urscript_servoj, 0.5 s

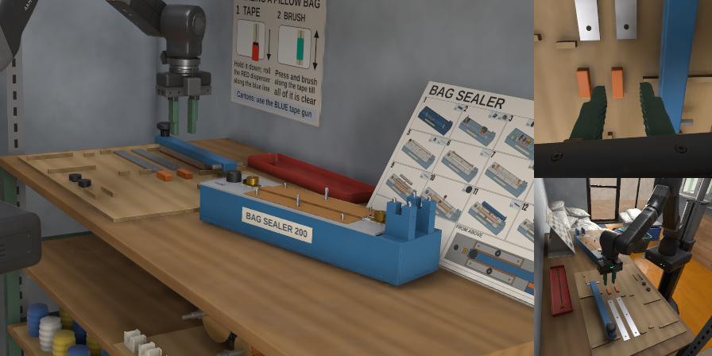R joints -14 53 65 0 63 117, 668 86 110, 0 0 -100, 98 -22 0, 31. Torso joints 523. Base. Camera -607 -1275 461, 73 64 -24, 67 -75 4
servoj([-0.2470, 0.9193, 1.1280, -0.0032, 1.0924, 2.0363])
rq_move(183)
set_torso([0.523])
set_base([0.000, 0.000, 0.0000])

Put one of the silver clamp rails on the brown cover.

servoj([-0.3938, 1.0674, 0.8951, -0.0003, 1.1711, 2.2201])
set_base([0.000, 0.000, -0.0002])
